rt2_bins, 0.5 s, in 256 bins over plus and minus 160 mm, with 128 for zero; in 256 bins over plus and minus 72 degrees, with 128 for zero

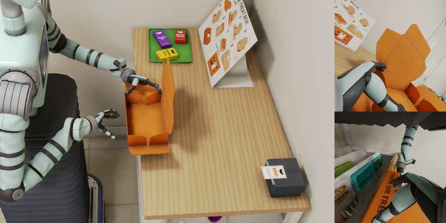R 307 -56 907, 79 1 -62, 8 99 11, 81, tips 12 -10 103, 18 89 104, 3 90 105. L 423 90 934, 2 -100 -7, -100 -2 -8, 81, tips 16 25 95, 18 -103 95, 3 -106 96. Base. Camera 330 -1157 2190, 11 67 -73, 99 -9 6

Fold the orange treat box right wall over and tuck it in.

0 124 29 141 129 131 127 80 128 143 129 128 116 129 128 116 128 128 127 128 128 128 128 0 126 129 127 128 129 128 131 128 128 128 128 128
